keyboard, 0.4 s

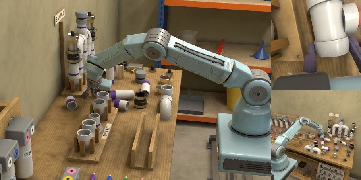R -164 873 1853, -9 85 51, 98 16 -11, 51. Base. Camera 903, 1 42 91, 100 -3 0

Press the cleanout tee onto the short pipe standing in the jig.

> x15
